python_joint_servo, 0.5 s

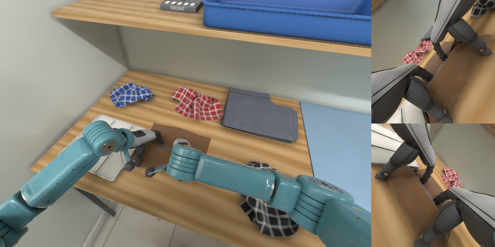R joints 55 4 -80 98 10 -90 74, 439 72 797, 1 0 -100, 99 15 1, 96, tips 15 -12 123, 21 105 124, 4 106 125. L joints 19 36 -25 119 31 -71 10, 459 190 797, 2 0 -100, -89 46 -2, 96, tips 15 12 123, 21 -105 124, 4 -106 126. Torso joints 271. Base. Head 9 49. Camera 160 12 1323, 65 10 -75, 15 -99 0
right.servo_j([0.962, 0.074, -1.404, 1.717, 0.181, -1.578, 1.294])
right.gripper.move(0.096)
right.move_thumb(0.015, -0.012, 0.123)
right.move_index(0.021, 0.105, 0.124)
right.move_middle(0.004, 0.106, 0.125)
left.servo_j([0.330, 0.620, -0.442, 2.078, 0.545, -1.236, 0.182])
left.gripper.move(0.096)
left.move_thumb(0.015, 0.012, 0.123)
left.move_index(0.021, -0.105, 0.124)
left.move_middle(0.004, -0.106, 0.126)
torso.move(0.271)
base.move(0.000, 0.000, 0.000)
head.move(0.151, 0.851)

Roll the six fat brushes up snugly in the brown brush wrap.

right.servo_j([0.957, 0.070, -1.408, 1.725, 0.174, -1.589, 1.299])
right.gripper.move(0.088)
right.move_thumb(0.016, -0.002, 0.126)
right.move_index(0.021, 0.097, 0.126)
right.move_middle(0.004, 0.102, 0.125)
left.servo_j([0.320, 0.629, -0.438, 2.091, 0.552, -1.242, 0.187])
left.gripper.move(0.090)
left.move_thumb(0.015, 0.005, 0.124)
left.move_index(0.021, -0.098, 0.125)
left.move_middle(0.004, -0.100, 0.125)
